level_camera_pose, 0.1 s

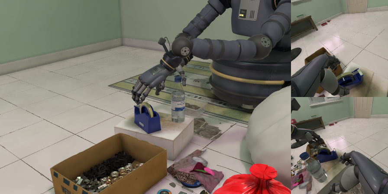R 103 416 1228, 5 67 -74, -100 0 -7, 76, tips 15 1 124, 21 92 125, 4 92 125, -12 92 122, -28 94 107. L -13 395 1053, -16 94 31, 89 0 46, 79, tips 15 0 124, 21 -94 125, 4 -94 125, -13 -95 122, -28 -95 107. Camera 622, -2 36 93, 100 4 0
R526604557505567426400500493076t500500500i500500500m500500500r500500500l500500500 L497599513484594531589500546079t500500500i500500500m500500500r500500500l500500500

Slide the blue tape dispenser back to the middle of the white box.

Rl500501500 L496607514483593534589499545071t500493500i500505500m500503500r500505500l500504502
